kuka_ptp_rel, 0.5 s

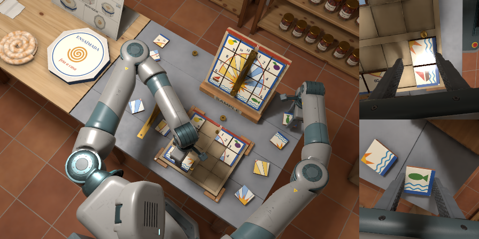R joints 91 13 -102 47 -82 81 95, 799 -151 48, 0 0 -100, 88 48 0, 57. L joints 90 27 -98 139 84 -85 29, 372 84 58, 0 0 -100, -99 -10 0, 68. Torso joints 662. Base. Camera 60 -145 1407, 29 24 -93, 65 -76 1

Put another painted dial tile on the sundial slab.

R: PTP_REL {A1 2.92, A2 9.25, A3 -0.36, A4 28.59, A5 -2.55, A6 -1.52, A7 -33.74}
R: GRIP(47.1)
L: PTP_REL {A1 1.53, A2 17.22, A3 -0.43, A4 -10.67, A5 2.23, A6 0.58, A7 -28.82}
SET_torso({t1 -2.7})
